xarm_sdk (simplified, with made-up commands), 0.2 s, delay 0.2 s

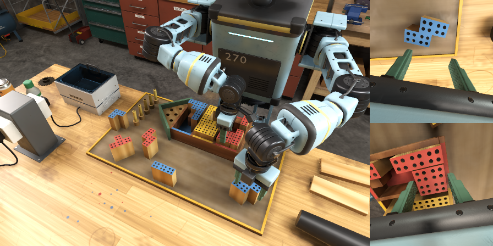R 402 31 112, 0 1 -100, 100 -1 0, 59. L 606 175 144, 0 -1 -100, 29 96 -1, 69. Base. Camera 1028 187 800, -63 -33 -71, -45 89 -2
right.set_servo_cartesian([402.3, 31.1, 111.9, 179.8, -0.3, 89.5])
right.set_gripper_position(460)
left.set_servo_cartesian([606.2, 175.1, 143.7, -179.7, 0.1, 163.0])
left.set_gripper_position(537)
base.move(0.0, 0.0, 0.0)

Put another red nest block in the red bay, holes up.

right.set_servo_cartesian([427.6, -12.6, 130.4, 180.1, -0.4, 88.2])
right.set_gripper_position(537)
left.set_servo_cartesian([592.3, 162.4, 131.9, -179.7, 0.1, 163.0])
